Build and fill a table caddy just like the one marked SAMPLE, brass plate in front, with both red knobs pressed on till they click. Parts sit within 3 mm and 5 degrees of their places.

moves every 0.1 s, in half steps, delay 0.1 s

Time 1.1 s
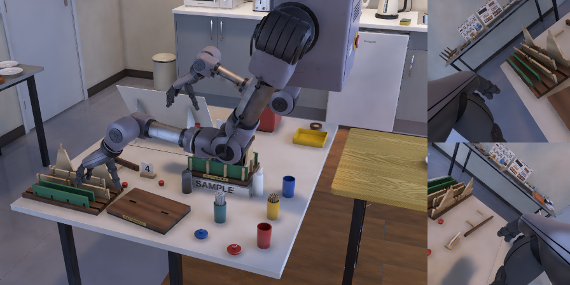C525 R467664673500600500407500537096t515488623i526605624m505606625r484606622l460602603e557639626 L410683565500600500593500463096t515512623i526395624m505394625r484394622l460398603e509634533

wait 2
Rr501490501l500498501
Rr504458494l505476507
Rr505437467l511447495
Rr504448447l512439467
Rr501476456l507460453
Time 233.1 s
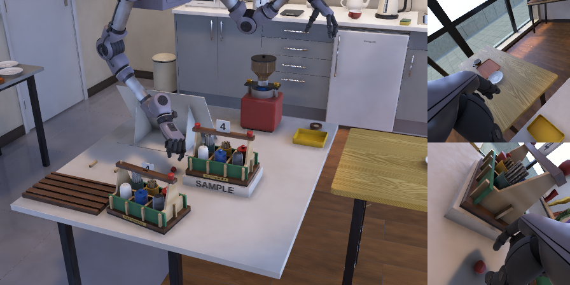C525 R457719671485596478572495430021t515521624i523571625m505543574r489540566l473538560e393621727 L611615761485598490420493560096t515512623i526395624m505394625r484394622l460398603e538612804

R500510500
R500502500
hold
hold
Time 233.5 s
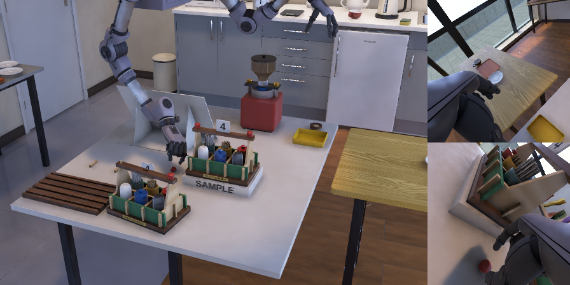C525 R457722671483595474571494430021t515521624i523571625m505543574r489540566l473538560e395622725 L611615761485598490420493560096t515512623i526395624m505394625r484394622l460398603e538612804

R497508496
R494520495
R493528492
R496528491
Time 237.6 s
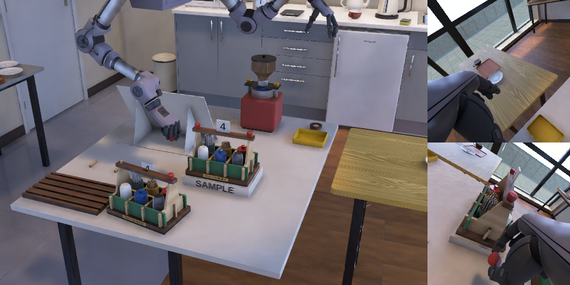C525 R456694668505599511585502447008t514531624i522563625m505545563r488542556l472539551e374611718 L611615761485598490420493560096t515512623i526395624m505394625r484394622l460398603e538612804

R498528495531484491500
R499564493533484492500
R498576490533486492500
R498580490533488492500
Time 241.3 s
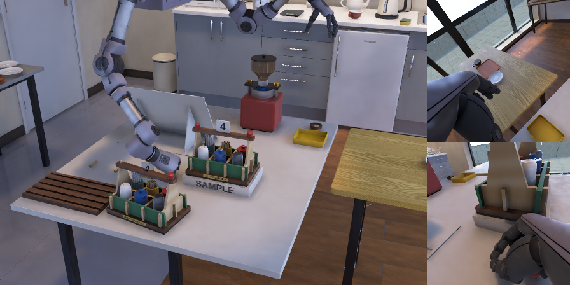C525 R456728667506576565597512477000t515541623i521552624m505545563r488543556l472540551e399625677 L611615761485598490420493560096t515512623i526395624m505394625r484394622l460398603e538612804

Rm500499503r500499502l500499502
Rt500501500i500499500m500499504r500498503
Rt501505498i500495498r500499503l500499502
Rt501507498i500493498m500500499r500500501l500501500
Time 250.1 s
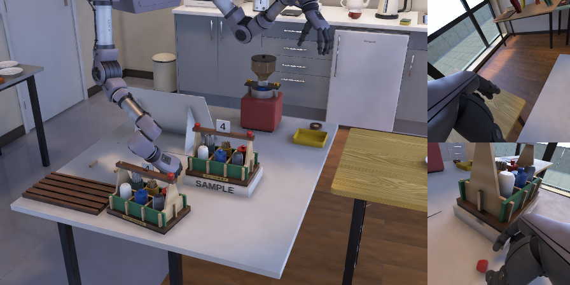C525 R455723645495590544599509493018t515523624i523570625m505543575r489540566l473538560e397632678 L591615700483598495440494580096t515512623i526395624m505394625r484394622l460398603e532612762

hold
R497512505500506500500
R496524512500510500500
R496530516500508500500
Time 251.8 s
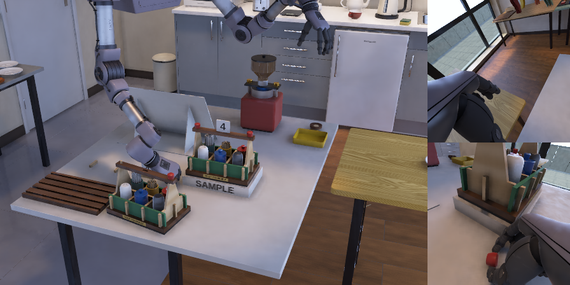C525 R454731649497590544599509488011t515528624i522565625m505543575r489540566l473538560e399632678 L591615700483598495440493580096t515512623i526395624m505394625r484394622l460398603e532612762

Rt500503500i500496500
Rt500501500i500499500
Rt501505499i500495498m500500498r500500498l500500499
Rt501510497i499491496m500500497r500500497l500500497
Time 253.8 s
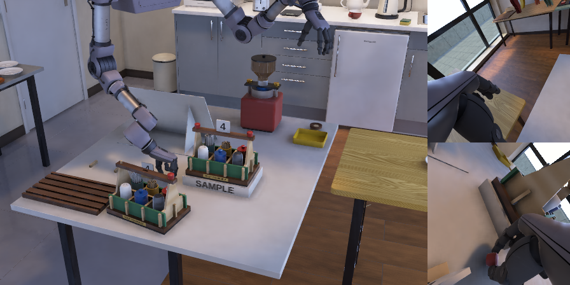C525 R453729648511597476597495523008t514531624i522562625m505545563r488542556l472540551e387632700 L591615700483598495440493580096t515512623i526395624m505394625r484394622l460398603e532612762

R493500501472486485500
R492502503472484484500
R493504501472482484500
R494506499473482482500
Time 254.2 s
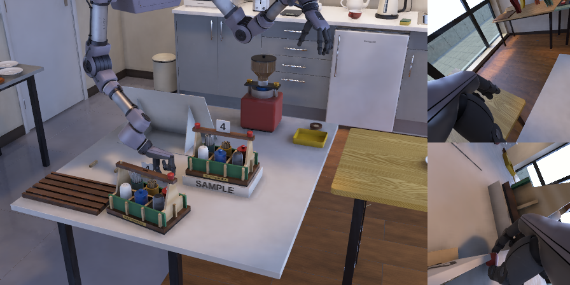C525 R452729647524588459593491535008t514531624i522562625m505545563r488542556l472540551e383631701 L591615700483598495440493580096t515512623i526395624m505394625r484394622l460398603e532612762

R493508501475484483500
R493506501477484484500
R496502498486490488500
Rt502507498i499493498r500501500
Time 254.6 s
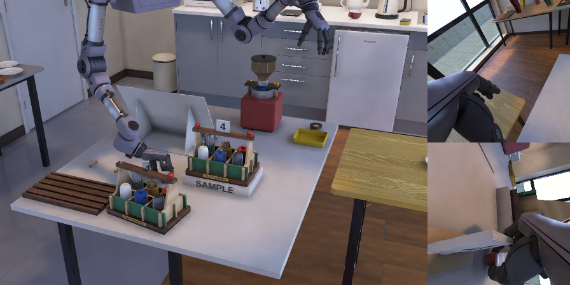C525 R451730647539576448587488547008t514531624i522562625m505545563r488542556l472540551e379631696 L591615700483598495440493580096t515512623i526395624m505394625r484394622l460398603e532612762

Rt501503499i500497499
Rt500499500i500501500r500499500
Rr500499500
R500500500t500499500i500501500
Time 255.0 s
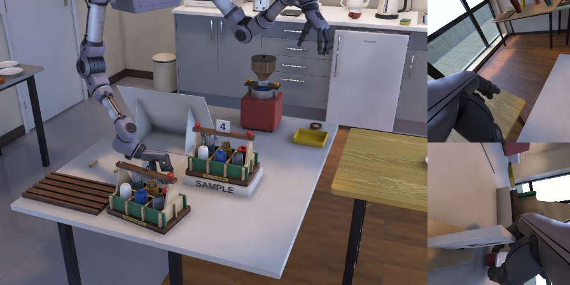C525 R451730647540575447587487548010t514529624i522564625m505545563r488542556l472540551e378631695 L591615700483598495440493580096t515512623i526395624m505394625r484394622l460398603e532612762

Rt500499500i500501500
Rt500497500i500503500
Rt501493500i501506500m500499503r500499503l500499502
Rm500500506r500499505l500499504
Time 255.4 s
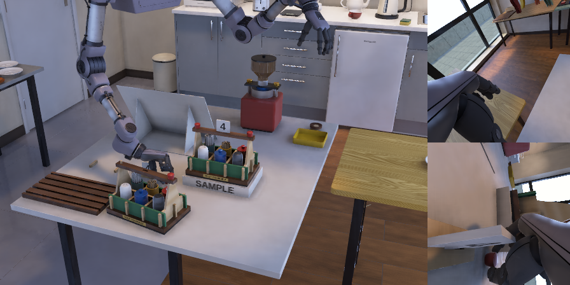C525 R451730647540575447587487548013t514527624i522566625m505544563r488542556l472540551e378631695 L591615700483598495440493580096t515512623i526395624m505394625r484394622l460398603e532612762

Rm500500507r500499507l500498506
Rm500500506r500499506l500499505
Ri500501500m500499505r500500504l500499504
R499498502m500499504r500500503l500500503
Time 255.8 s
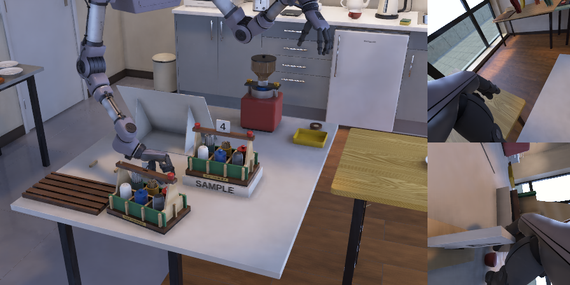C525 R451730646540575447587487548020t515522624i523570625m505544571r489540564l473538557e378631695 L591615700483598495440493580096t515512623i526395624m505394625r484394622l460398603e532612762

R493486510
R485474519
R481472524
R485474519
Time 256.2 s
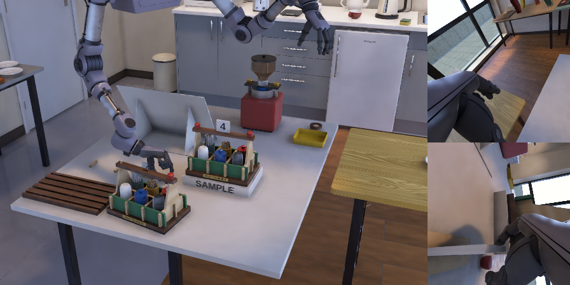C525 R449726649540575448587487548020t515522624i523571625m505543574r489540566l473538559e375630698 L591615700483598495440493580096t515512623i526395624m505394625r484394622l460398603e532612762

R493482510
hold
hold
hold
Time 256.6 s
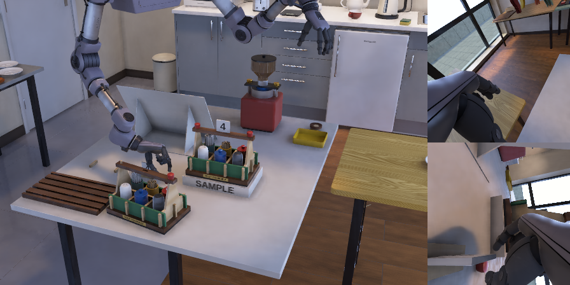C525 R448723651540575448587487548020t515522624i523571625m505543574r489540566l473538559e371628702 L591615700483598495440493580096t515512623i526395624m505394625r484394622l460398603e532612762

hold
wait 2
Rt500496501i500505502m500500505
Rt500486502i501516502m500505522
Rt500475501i502524501m500527543
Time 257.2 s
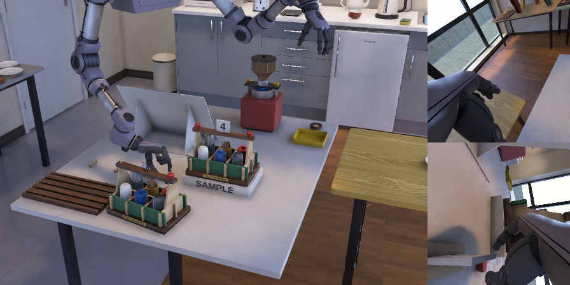C525 R448723651540575447587487548021t515521624i523572626m505543575r489540566l473538559e371628702 L591615700483598495440493580096t515512623i526395624m505394625r484394622l460398603e532612762

Rt500472498i503528497m500552544
Rt500479497m500556528
Rm500536508
Rm500518500
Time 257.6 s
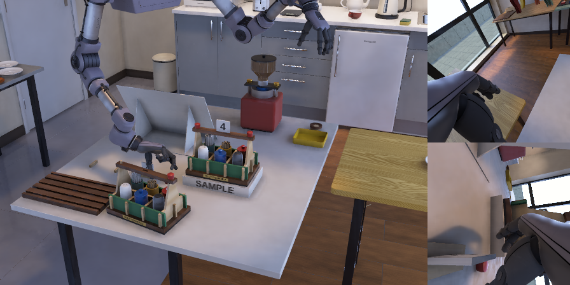C525 R448723651540575447587487548088t515492624i526602625m505588625r489540566l473538559e371628702 L591615700483598495440493580096t515512623i526395624m505394625r484394622l460398603e532612762

Ri500501500
hold
hold
hold
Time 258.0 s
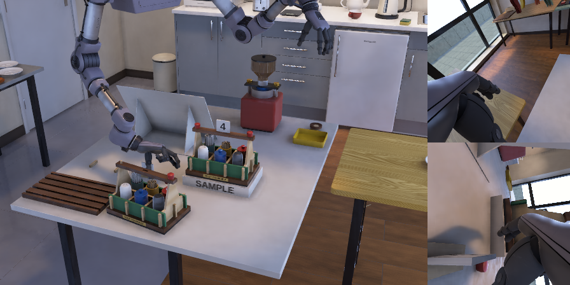C525 R448723651540575447587487548096t515488623i526606624m505606625r489540566l473538559e371628702 L591615700483598495440493580096t515512623i526395624m505394625r484394622l460398603e532612762

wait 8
R504494497509494509500t500505501i500496501m500498500
R506488492519490516500t500509501i499493501m500495500
R509486487525490522500t500511501i499490501m500492500
R510488485526490524500t500511500i499490500m500490500
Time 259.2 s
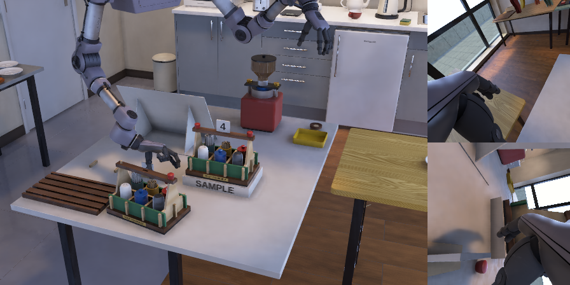C525 R448722651538580454586488550095t515493624i526601625m505604625r489540566l473538559e372628702 L591615700483598495440493580096t515512623i526395624m505394625r484394622l460398603e532612762

R510490485527488525500t500511500i499490500m500489500
R513492484527490525500t500511500i499490500m500489500
R511492483526490527500t500511500i499489500m500489500
R513494484526490529500t500512500i499489500m500489500
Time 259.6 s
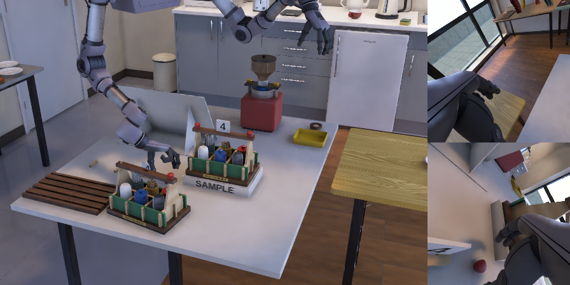C525 R450721648525593474583493556069t515506624i524588626m505591625r489540566l473538559e379631697 L591615700483598495440493580096t515512623i526395624m505394625r484394622l460398603e532612762

R514496482526490529500t500512500i499489500m500489500
R515502483526492527500t500510500i499490500m500489500
R511512488520494522500t500502500i500495500m500490500
R505518494513496514500t500502500i500496500m500495500
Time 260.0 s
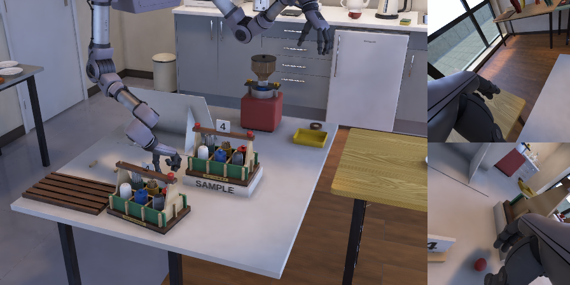C525 R452720645506600493580499561041t515520624i523575626m505577625r489540566l473538559e390633688 L591615700483598495440494580096t515512623i526395624m505394625r484394622l460398603e532612762

R503514499507496508500t500499500m500501500
Rt501505499i500496499m500500499r500500499l500500499
R500500500500500500500t501500500i500499500m500499500r500499500l500499500
Rt500501500m500499500r500499500l500500501
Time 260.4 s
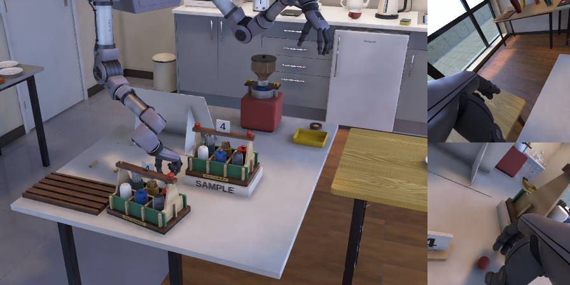C525 R453723645499600500578501563036t515522624i523571625m505574625r489540566l473538559e397633683 L591615700483598495440494580096t515512623i526395624m505394625r484394622l460398603e532612762

Rt500504500i500498500m500498500r500500499l500500499
R500502500t499501500i500501500m500499500r500501500l500501500
R494514508i500501500
R487526516r500500501l500500501
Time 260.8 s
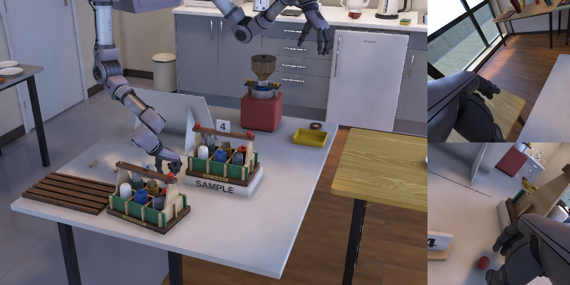C525 R452723645500600500578500562031t515525624i522569625m505571625r489540565l473538559e396633683 L591615700483598495440493580096t515512623i526395624m505394625r484394622l460398603e532612762

R490534515
R496534507t500499500
R500520500
hold
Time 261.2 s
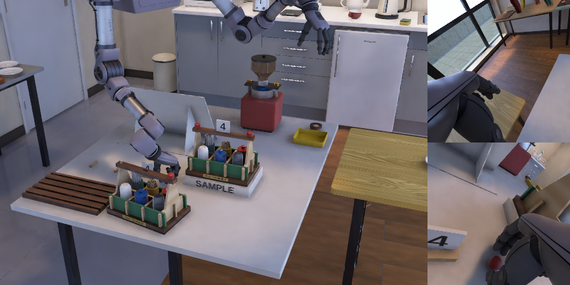C525 R451730647500600500578500562033t515523624i523571625m505571625r489540566l473538560e398633682 L591615700483598495440493580096t515512623i526395624m505394625r484394622l460398603e532612762

hold
R500500500t500501500i500498500m500499500
Rt500504500i499495500m500496500
hold
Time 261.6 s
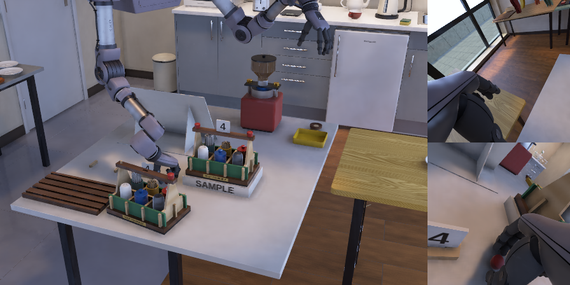C525 R450730647500600500578500562033t515523624i523571625m505571625r489540566l473538560e398633682 L591615700483598495440493580096t515512623i526395624m505394625r484394622l460398603e532612762

Rt500504501i499494500m500496501
Rt500503501i499494500m500496501
Rt500504500i499494500m500495500
Rt500506500i499494500m500494500
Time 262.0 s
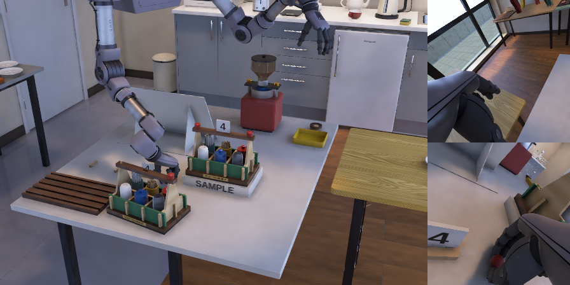C525 R451730647500600500578500562023t515527625i522563626m505566626r489540566l473538560e398633682 L591615700483598495440493580096t515512623i526395624m505394625r484394622l460398603e532612762

Rt500506500i499494500m500494500
Rt500502500i500497500m500499500
Rt501513496i500494498m500495497r500500499l500500499
Rt503525490i499489495m500490494r500500497l500500497
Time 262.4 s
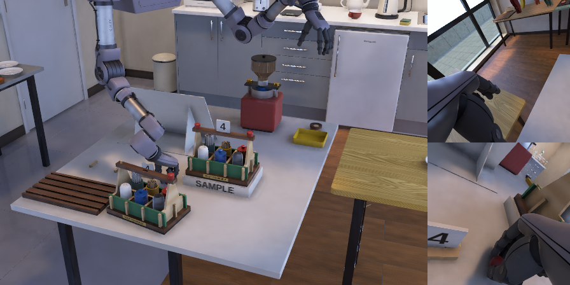C525 R451730647500600500578500562017t515529626i521559626m505562626r489540566l473538560e398633682 L591615700483598495440493580096t515512623i526395624m505394625r484394622l460398603e532612762

Rt504532486i499485493m500485492
Rt503529487m500484492r500500497
R500496500t502525489i499489495m500481491r500500497l500500498
R500490500t503516492i499489496m500495499r500500497l500500498
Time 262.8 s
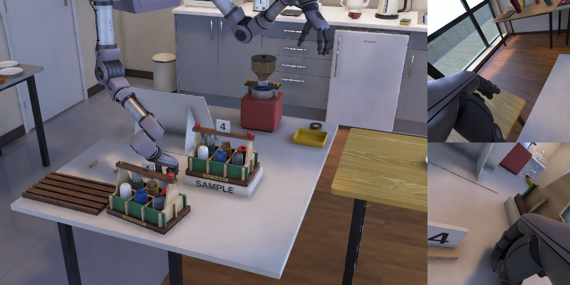C525 R451730647500600500578500562000t515545620i521553623m505552620r489540563l473538557e398633682 L591615700483598495440493580096t515512623i526395624m505394625r484394622l460398603e532612762

R500488500t500489505i500504502m500508506r500500504l500500503
R500490500t500493504i500501502m500505505
Rt500496504i500499502m500502504
Rt500502501i500496500m500497501
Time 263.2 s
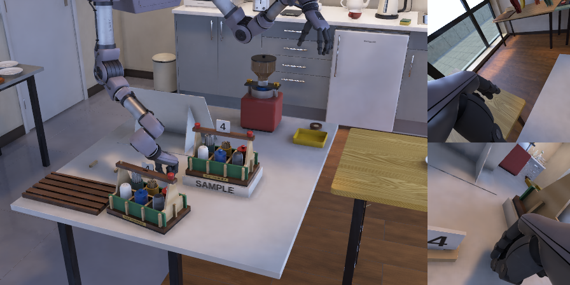C525 R451728647500600500578500562001t515539623i521555625m505555624r489540565l473537558e397633683 L591615700483598495440493580096t515512623i526395624m505394625r484394622l460398603e532612762

Rt500505500m500495500
R500490500500502500500t500497500i500505500m500504500
R500470500500508500500t500492500i501510500m500509500
R499448497500518500500t500488500i501512500m500512500
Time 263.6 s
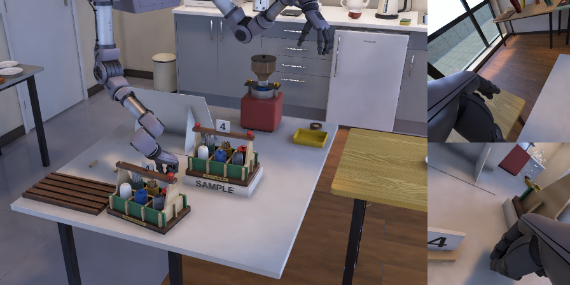C525 R451727647500600500579500562000t515540625i521553625m505552625r489540566l473538559e396633684 L591615700483598495440493580096t515512623i526395624m505394625r484394622l460398603e532612762

R502428492500526500500t500488500i501512500m500512500
R504418484500532500500t500489500i501510500m500510500
R508418472500534500500m500507500
R513440457501534498500
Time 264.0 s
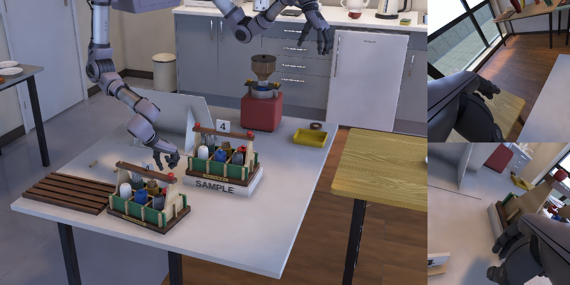C525 R451713646500600499588501547026t515527625i522567625m505567625r489540566l473538559e387633690 L591615700483598495440493580096t515512623i526395624m505394625r484394622l460398603e532612762

R519466438501536498500
R522500428500536500500i500501500
R521530430500534500500
R519552438500532500500
